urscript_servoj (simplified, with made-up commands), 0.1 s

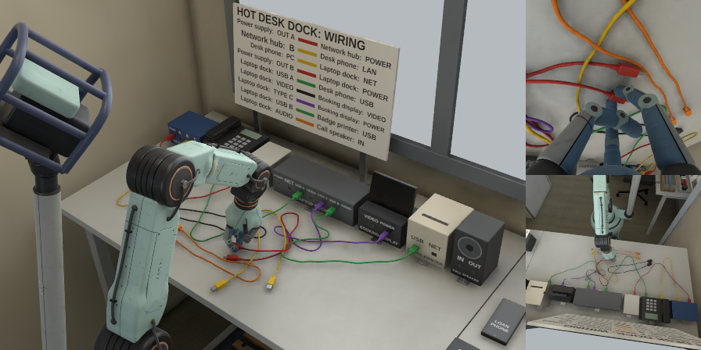R joints -9 5 109 13 55 -106, 417 113 17, -6 21 -98, -27 94 22, 19, tips 0 29 102, 12 3 149, -12 3 148. Torso joints 41. Base. Camera -497 -860 1179, 59 56 -58, 65 -76 -7
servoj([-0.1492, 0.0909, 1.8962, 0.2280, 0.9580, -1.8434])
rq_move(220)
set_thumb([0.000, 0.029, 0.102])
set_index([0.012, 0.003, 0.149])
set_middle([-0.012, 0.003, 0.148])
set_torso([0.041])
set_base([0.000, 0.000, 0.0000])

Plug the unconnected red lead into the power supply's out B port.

servoj([-0.1488, 0.0936, 1.8974, 0.2270, 0.9550, -1.8440])
rq_move(227)
set_thumb([0.000, 0.029, 0.103])
set_index([-0.009, 0.000, 0.137])
set_middle([0.010, 0.000, 0.136])
set_base([0.000, 0.000, -0.0001])
